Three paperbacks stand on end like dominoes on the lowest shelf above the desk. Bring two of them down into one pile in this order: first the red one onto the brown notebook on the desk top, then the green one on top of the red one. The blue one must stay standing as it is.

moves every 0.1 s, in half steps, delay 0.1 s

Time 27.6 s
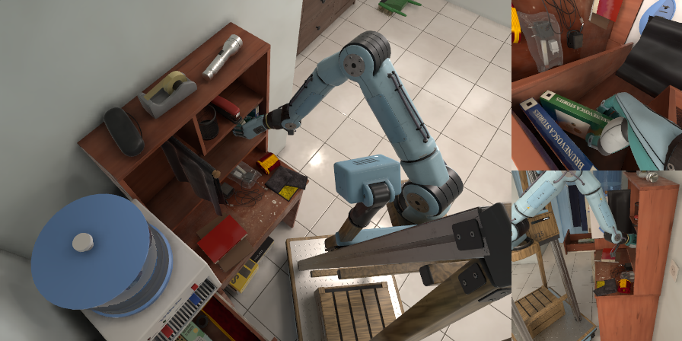C562 R475767450437535569440534428025t515528624i521569625m504566625r488565622l472567609e562651417

Rt500503500m500496500r500495500l500494500
Rt500504500m500496500r499500500l500494500
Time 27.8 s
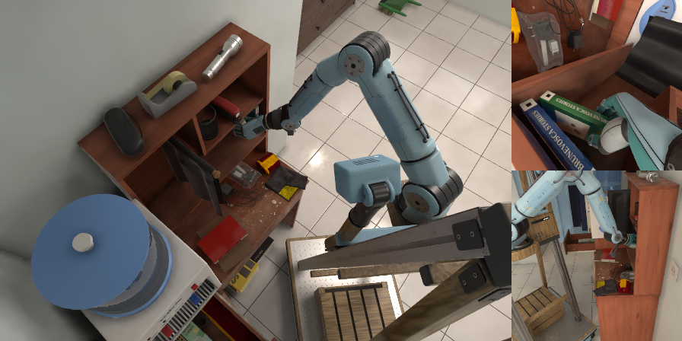C562 R475767449437535569440534428023t515528624i521570625m504564625r488563622l472563609e562651417

Rt500499500m500496500r500501500l500494500
R500496498t500507498i500497499m500499499r500499499l500502500
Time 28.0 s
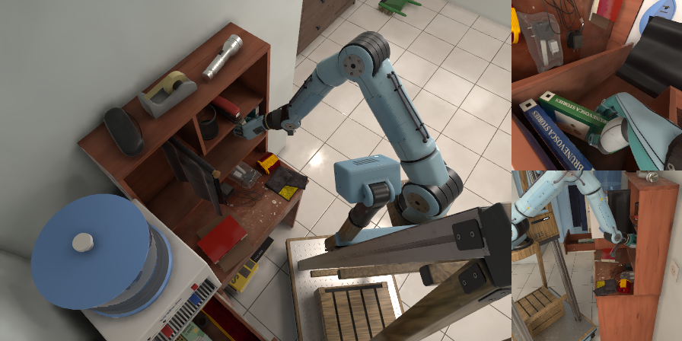C562 R475767449437535569440534428023t515528625i521570625m504562625r487563622l472560610e562651417

R501492496t502523492i500489498m500496498r501497499l500504500
R501486494t504537484i499482495m500493496r501496499
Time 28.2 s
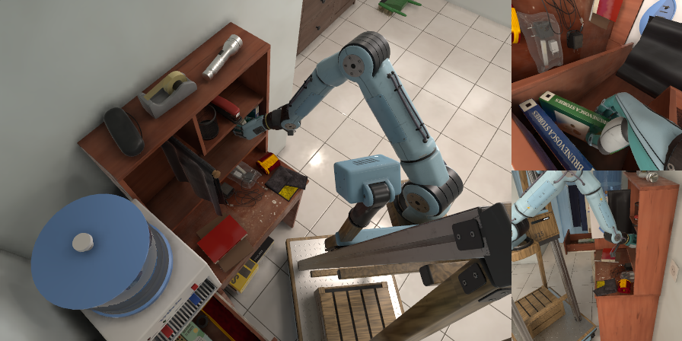C562 R475767449437535569440534428019t515531624i521566624m504563625r487563621l472563610e562651417

R502478486t504536482i499483494m501489495r501495498l500500499
R505474479t503534484i499483494m501486494r500493498l501497499
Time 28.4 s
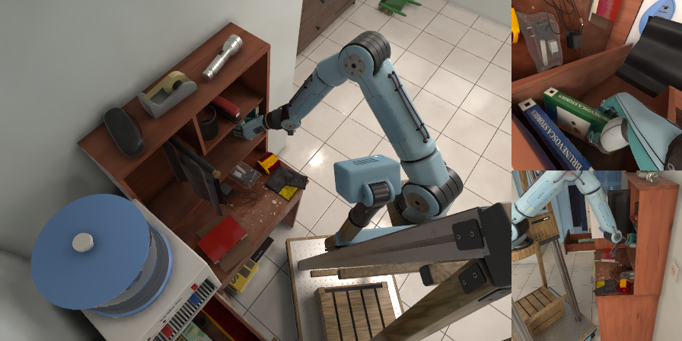C562 R475766449437535569440534428015t518535623i520566625m504564625r488562621l472564609e562650416

R513474470i500480493m501485494
R519478464t499531485l500499500
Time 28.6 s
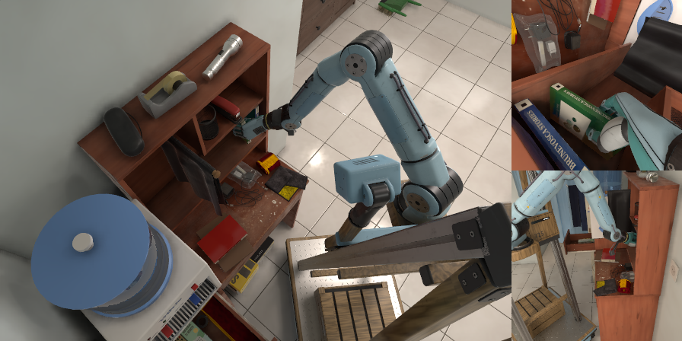C562 R475764447437535569440534428015t520535623i520567625m504563625r487560621l473562609e563648415

R519486470l500499500
hold
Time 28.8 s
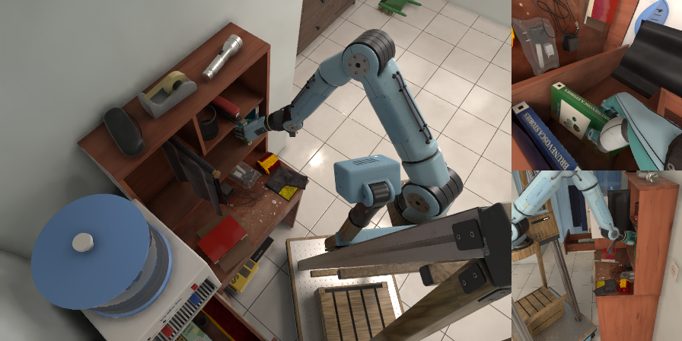C562 R477763444437535569440534428015t520535623i520567625m504563625r487560621l473561609e563646413

hold
Rt497531485r501496499
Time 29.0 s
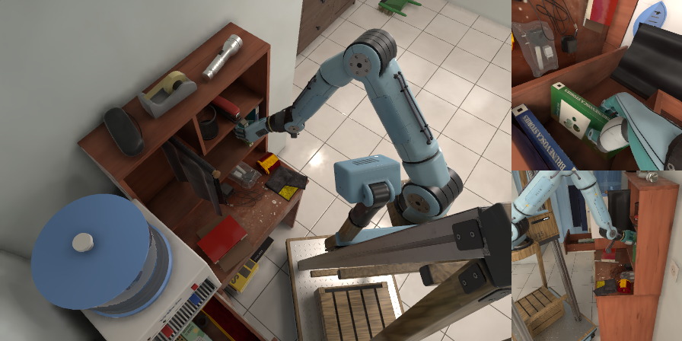C562 R477762443437535569440534428015t520535623i520567625m504563625r487560621l473561609e564646413

hold
hold
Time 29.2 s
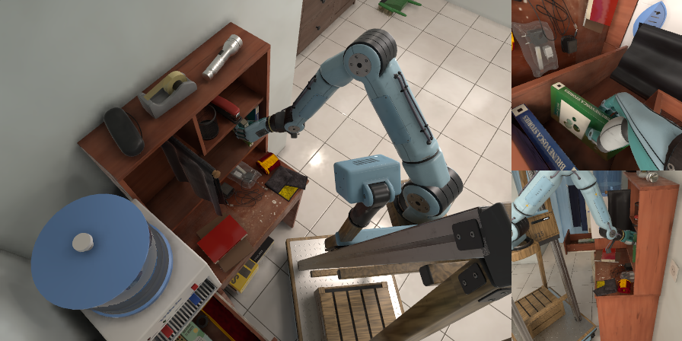C562 R477762443437535569440534428015t520535623i520567625m504563625r488560621l473561609e563646413

R527496470t496532485
R552496439
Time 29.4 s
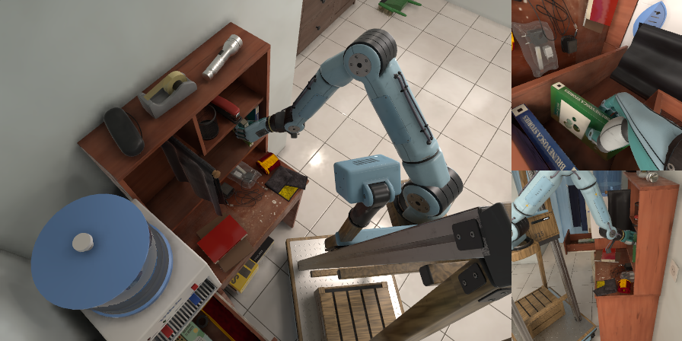C562 R477762443437535569440534428015t520535623i520567625m504563625r488560621l473561609e563646413

R574494408496502497500t495531485
R585492393492506499500
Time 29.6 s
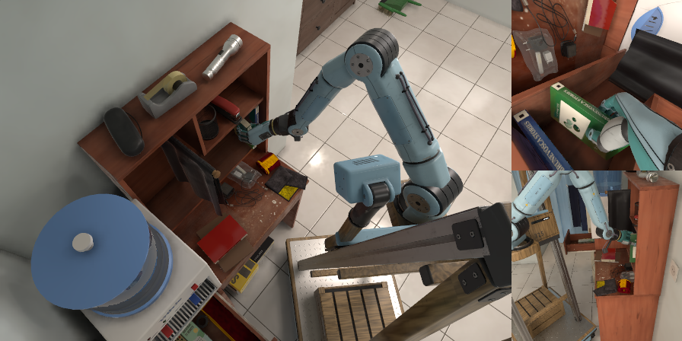C562 R483762436437536569440534428015t519535623i520566625m504563625r488560621l473561609e564643410

R586494383484508500500
R580498380475510502500
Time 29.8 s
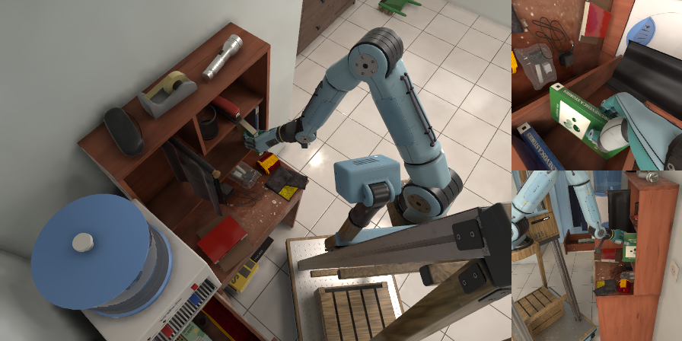C562 R490762427439538569438532428015t519534623i520566625m504563625r488560621l473561609e565639406

R563508386469514507500t495532484
R542520395461516515500
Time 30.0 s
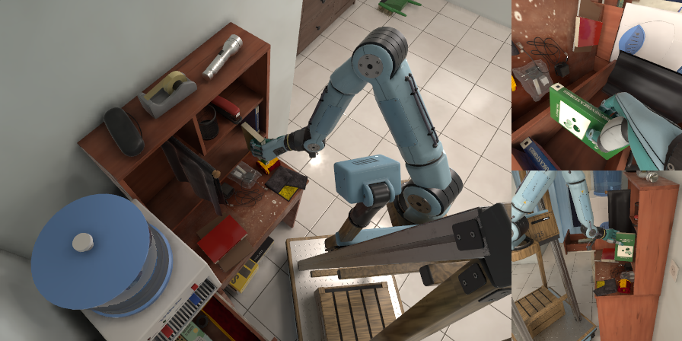C562 R496762418440543568436525428015t519534623i520566625m504563625r488560621l473561609e566638404

R515530409461518520500
R497538427460518524500t494532485
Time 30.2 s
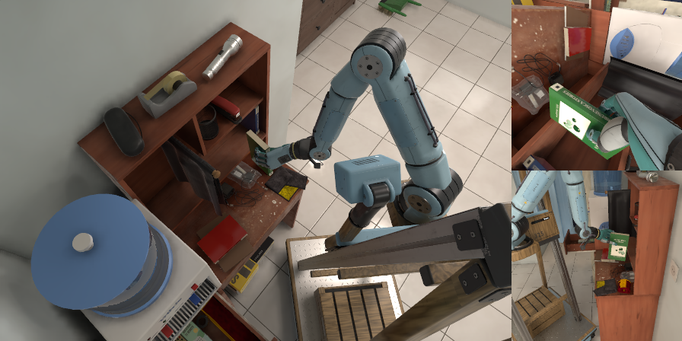C562 R498765410442548566431513429015t518534623i520566625m504563625r488560621l473561609e563640406

R483542439460516526500
R473546450459516528500
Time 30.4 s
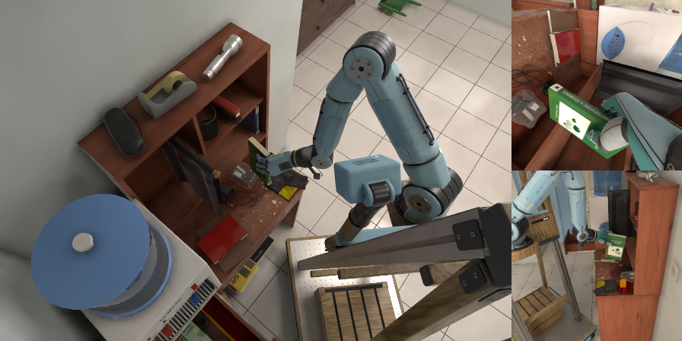C562 R497768405441551563427501432015t517534624i520565624m504563625r488561622l473561609e559646409

R468548455461516531500
R464550458461518531500
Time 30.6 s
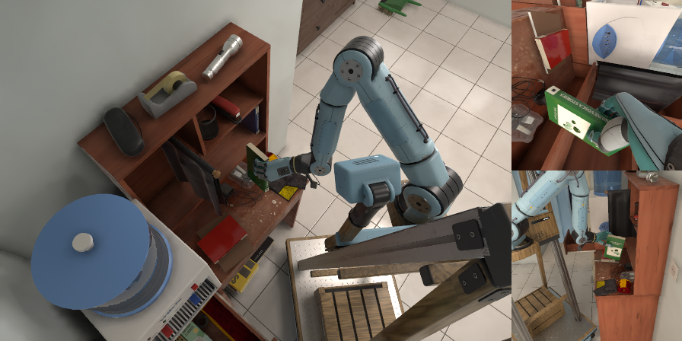C562 R495773401440553560424487436016t516533624i520564624m504563625r488561622l473561609e555655414

R463552462463518531500
R463552464463516531500t496534483i500483494r501494498e460632553
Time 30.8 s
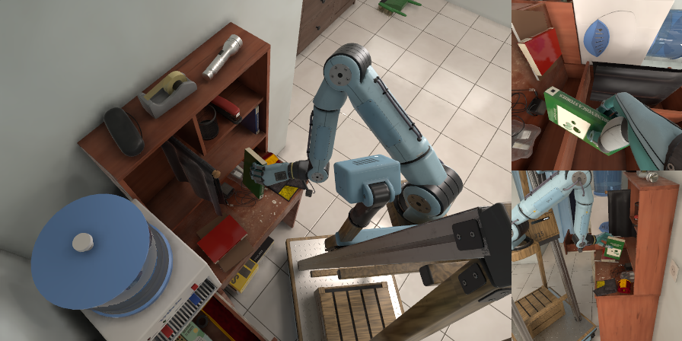C562 R491777398439554557423474442016t516533624i520564624m504563625r488561622l473561609e551664418

R461552464463516531500e465640547
R461552464463516533500
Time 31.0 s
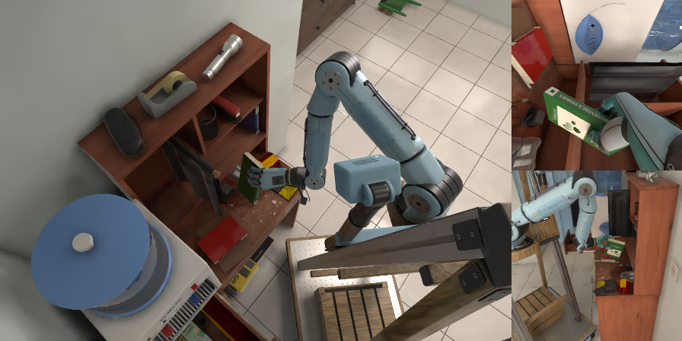C562 R488781395436555555423462448016t515533624i521564624m504563625r488561622l473561609e548675423

R461552464463518533500
R463554464463518533500
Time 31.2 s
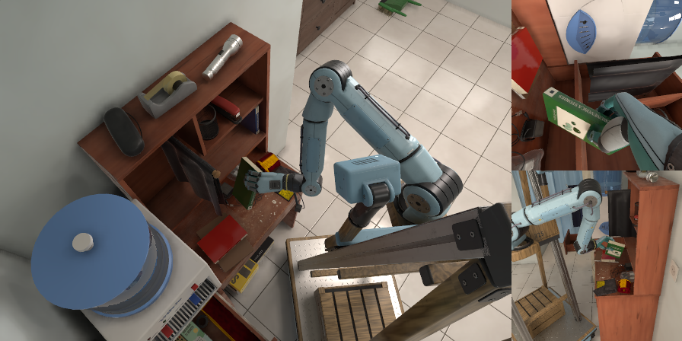C562 R485786392434554552425450457016t515532624i521564624m504563625r488562622l473561609e546686425

R463554464463516533500
R463554462463516531500
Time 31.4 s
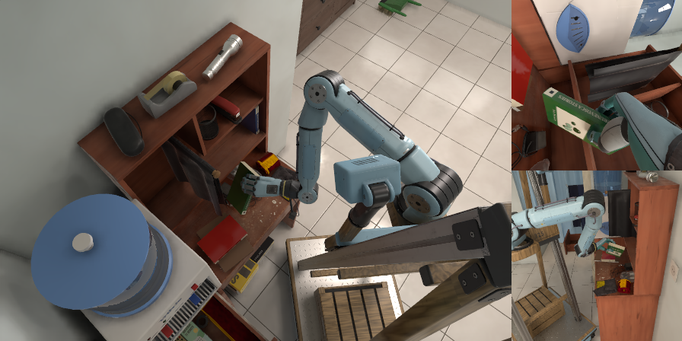C562 R481790389432554550428440466016t515532624i521564624m504563625r488562622l473561609e543698427

R465552461463516531500
R466552459463518531500
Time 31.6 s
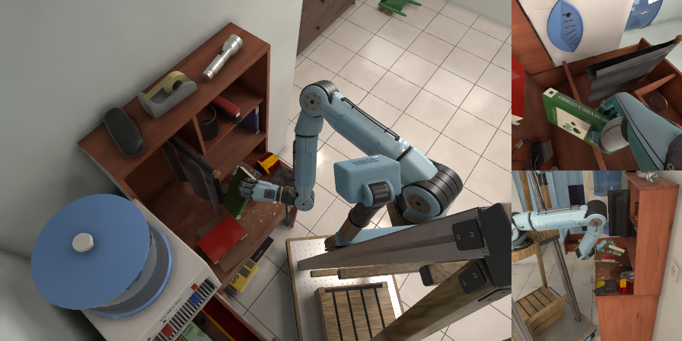C562 R478795386430553547432431476016t515532624i521563624m504563625r488562622l473561609e542709427

R466552457463518531500
R467550453461518531500
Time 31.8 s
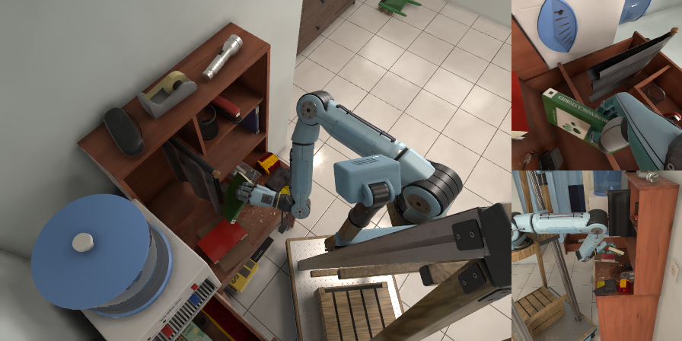C562 R476798384428552546436425484016t515532624i521563624m504563625r488562622l473561609e541714427

R467548447461518529500
R469542437460518526500t499535483i500485494
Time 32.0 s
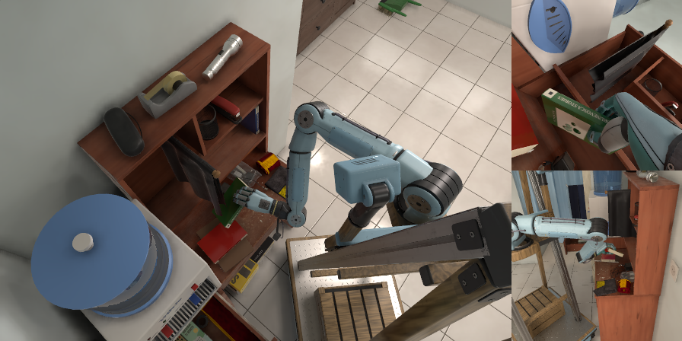C562 R472803379426551544443418499016t514532624i521563624m504562625r488562622l473561609e540730423

R469536425457518520500
R466526412455516516500
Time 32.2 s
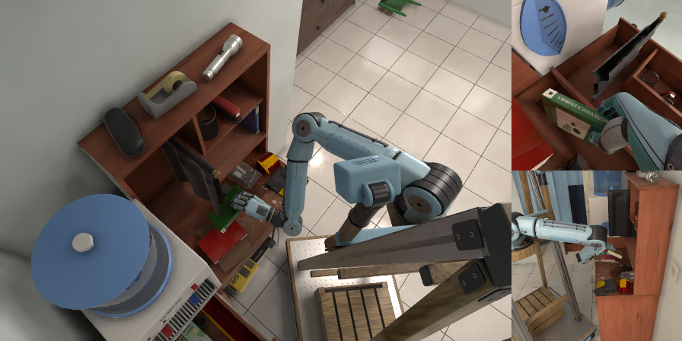C562 R470807373424551542449415511016t515532624i521563624m504562625r488562622l473561609e539739420

R465518406452514507500
R465512408454512499500
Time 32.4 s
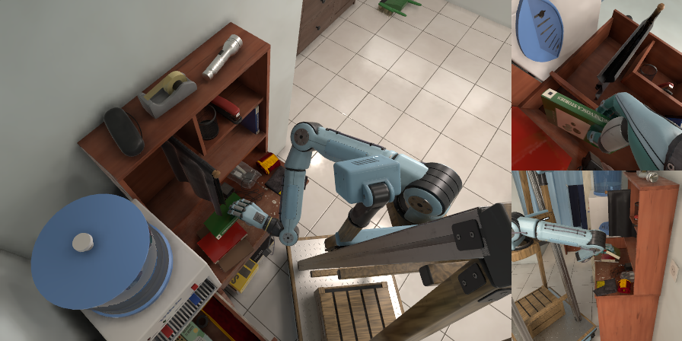C562 R467809366425554538452416524016t515532624i521563624m504562625r488562622l473561609e538747415

R469510425456510494500
R476508444461506490500e505542481
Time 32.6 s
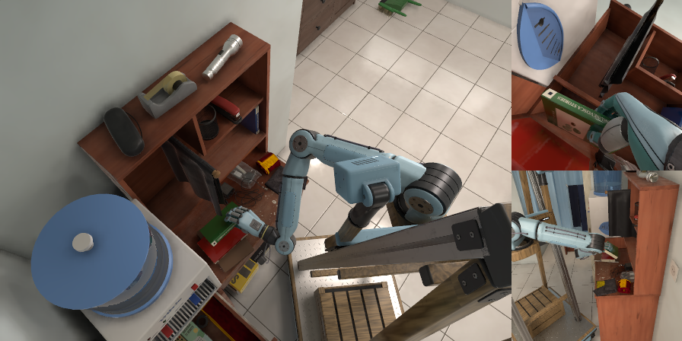C562 R464810359427559533452420537016t515532624i521563624m504562625r488562622l473561609e537751412

R483506465471504492500
R489504480481502495500
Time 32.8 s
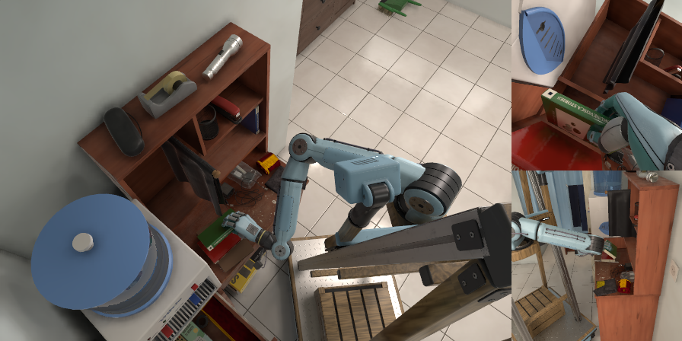C562 R462811356428563529451424543016t515532624i521563624m504562625r488562622l473561609e537753411

hold
R499500496494500499500
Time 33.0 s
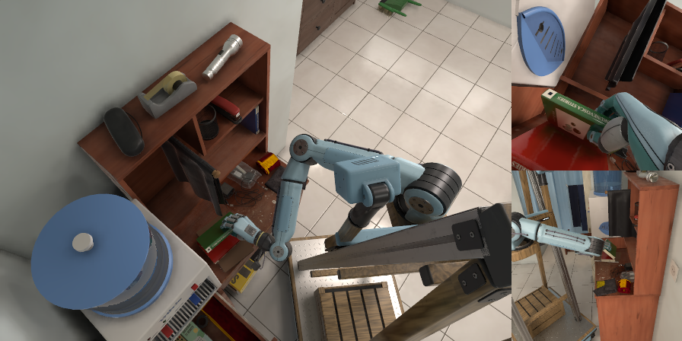C562 R461812354430566526450428548016t515532624i521563624m504562625r488562622l473561609e538755411

hold
hold
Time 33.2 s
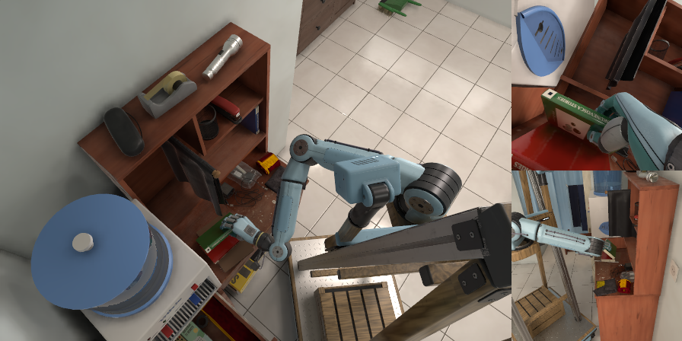C562 R461812354430567525450429549016t515532624i521563624m504562625r488562622l473561609e538755411

hold
R503500496t499519493i500493497m500493497r500496499
R505502495t500499500i500499500m500499500r500499500l500500501
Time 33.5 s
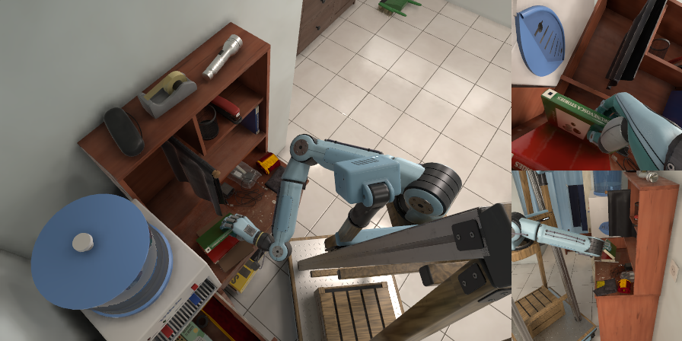C562 R461812354430567525450429549016t515532624i521563624m504562625r488562622l473561609e538755411

R510506489500500500500i500501500m500501500r500501500l500501500e495500491
R512508486498500498500e490496486
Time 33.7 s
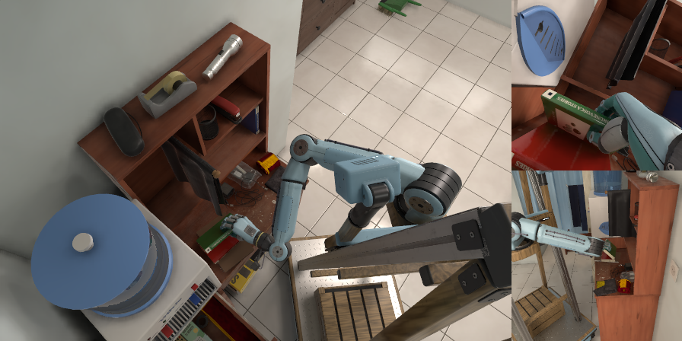C562 R461812354430567525450429549019t515529625i522563624m504563625r488562622l473561609e538755410

R517514480t500502499i500502500m500502500r500502500l500502499e488498484
R520518477496500497500t500501499i500502500r500502500l500502500e485498480
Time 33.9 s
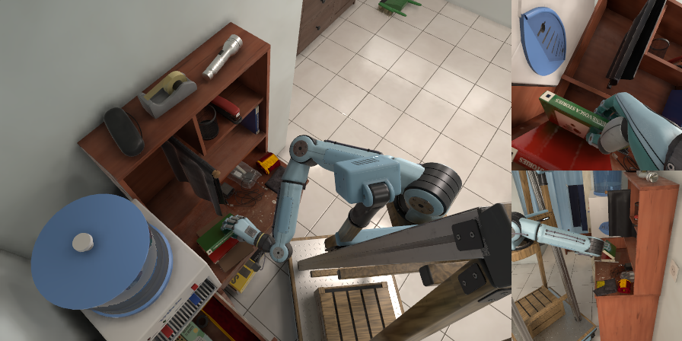C562 R462813352430567525449429549021t514528625i522564624m504564625r488563622l473562609e537755409

R522520477496500497500t500497499i500505500m500505500r500506500l500506500e489504480
R522518477497500495500t500492500i500510501m500508500r500507499l500511500e492506483
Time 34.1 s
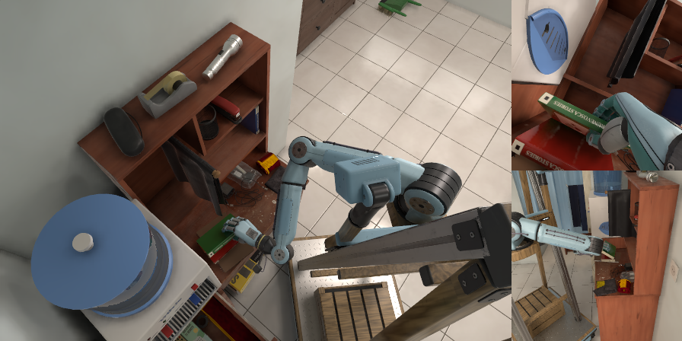C562 R464815351431568524449430550023t514527624i522565624m504565626r488564622l473564609e536755407

R519516479497500495500t501488500i500513501m500510500r500512499l500513500e492506483
R519516481t501487500i500511501m500509500r500510500l499511500e490502482
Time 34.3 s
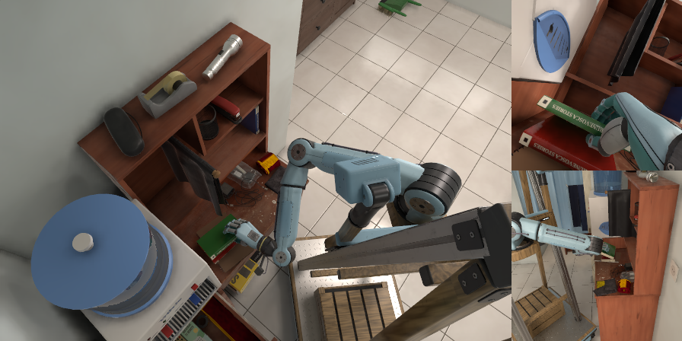C562 R466817349431569524448431550034t514522624i522572625m504570626r488569621l473571609e535756406

R517512482t501491499e490500484
R515508484498500500500t501495499i499502500
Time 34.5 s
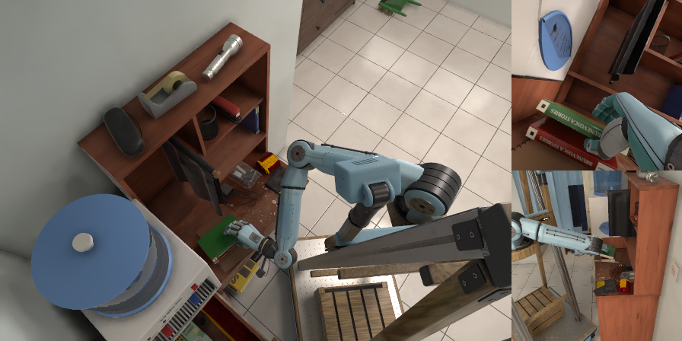C562 R467818347432570523447432551049t515513624i522579625m504576626r488577621l473578609e534756405

R514508486t501499500i499499500l500501500
R512510486t501502500i500498500
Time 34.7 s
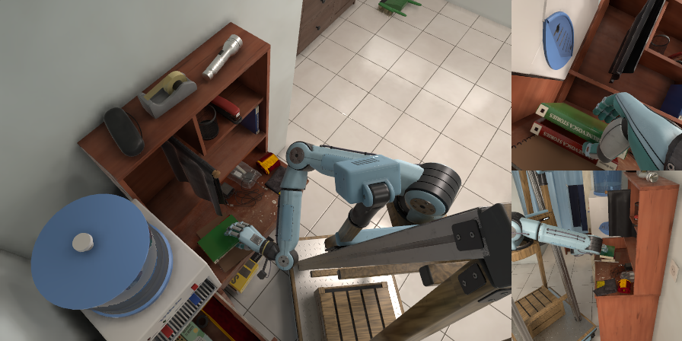C562 R468819346432570523447432551054t515510623i521580625m504577626r488578622l472579609e534756404

R512512486t500504501i500497500e494506485
R512512486t500506500i500498500e489500480
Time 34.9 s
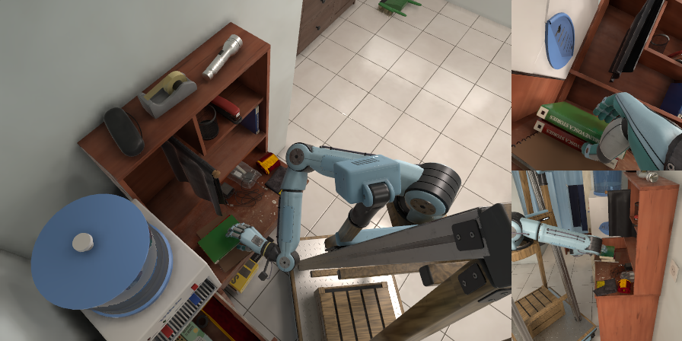C562 R469820345432570522447432551053t516510624i521579625m504577626r488578622l473580609e534757403

R519510481t499505501
R524504473
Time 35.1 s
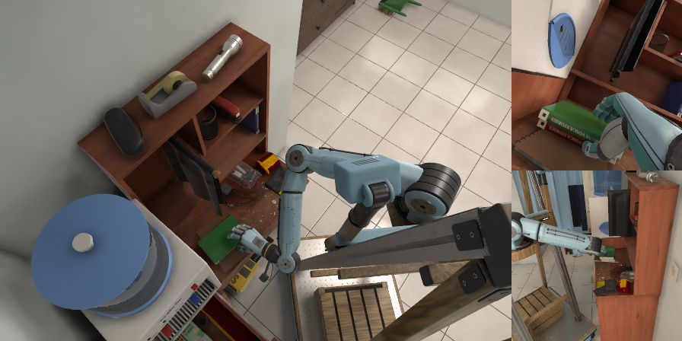C562 R470821344432570523447432551049t516514624i521577625m504577626r488578622l473580609e533757401

R531494466498496498500
R532486464498494498500t500501500
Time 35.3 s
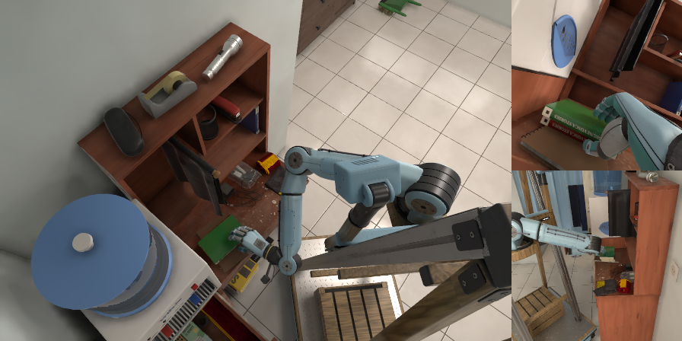C562 R472821342432570522447432551047t515516625i521577625m504577626r488578622l473580609e533758400

R524484473498494498500
hold
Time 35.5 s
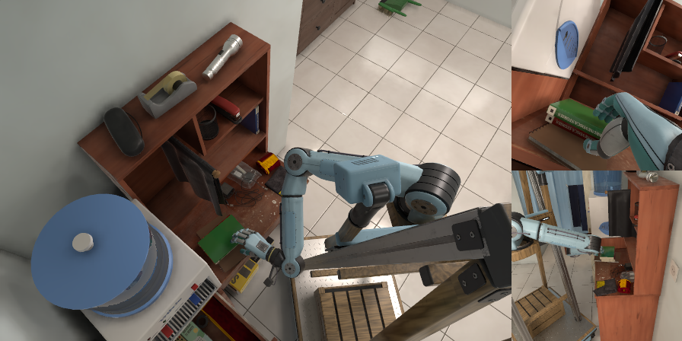C562 R474820339432571521446433551046t515516625i521577625m504577626r488578622l473580609e532757399

hold
hold
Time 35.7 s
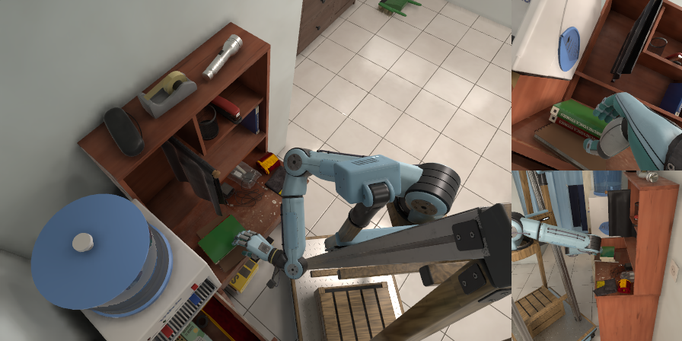C562 R475820338432571520445433551046t515516625i521577625m504577626r488578622l473580609e532757399

hold
R505474495496494497500t500498500i500502500m500501500r500501500l500502500
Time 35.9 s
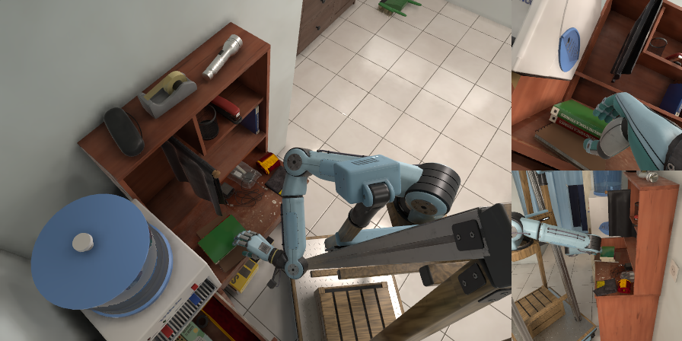C562 R475820338432571520445433551046t515516625i521577625m504577626r488578622l473580609e532757399

R511450492495488493500t500495500i500505500m500505500r500505500l500504500
R522430487493484493500t500492500i500508500m500508500r500508500l500508500
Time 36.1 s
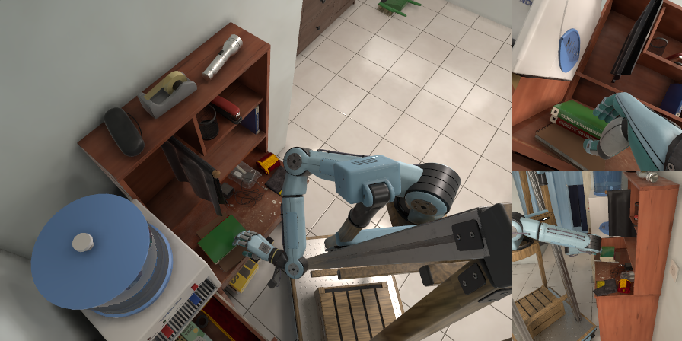C562 R476817337433572517443435550049t515515625i521579625m504579626r488579622l473582609e532755401

R531426482491482491500t500490500i500510500m500510500r500510500l500507500
R533432481488482488500t500489500i500511500m500511500r500511500l500507499
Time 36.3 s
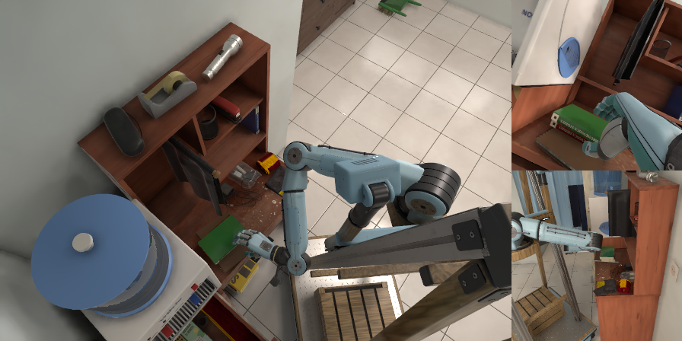C562 R478811336434574512439437549061t515509625i521585625m504585626r488586622l473588609e531750404

R533444483484484484500t500488500i500511500m500511500r500511500l500507498
R526460486481488479500t500488500i500511500m500511500r500511500l500508497
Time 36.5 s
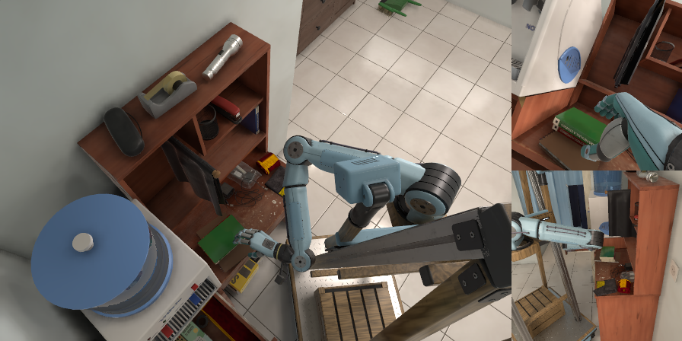C562 R481806334436577506434442548076t515502625i521593625m504592626r488593622l473591608e532746407

R520472491483492479500t500489499i500510500m500511500r500510500l500509497e520484539
R513484494486494486500t500490498m500511499r500508500l500509496
